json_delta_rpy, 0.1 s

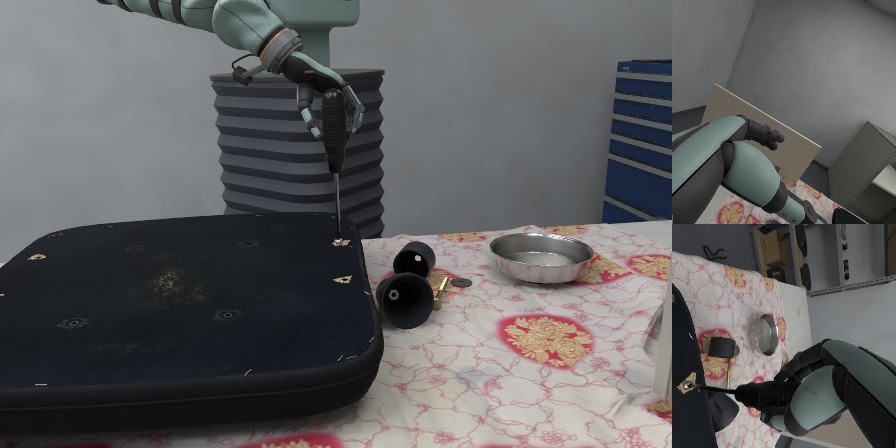R 459 -455 235, 43 -26 -86, 50 86 -1, 26, tips 11 20 104, 18 58 105, 4 59 104. L 576 73 576, -13 -95 -30, -99 12 2, 81, tips 13 10 103, 18 -89 104, 3 -89 105. Camera 983 -1083 354, -61 73 -29, 77 63 -4

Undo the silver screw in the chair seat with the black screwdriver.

{"right": {"position": {"x": -1.1, "y": -1.0, "z": 0.3}, "rotation": {"roll": -0.1, "pitch": 0.0, "yaw": 9.7}, "grip": 0.14, "thumb": {"thumb_x": 1.3, "thumb_y": -0.1, "thumb_z": -0.1}}}
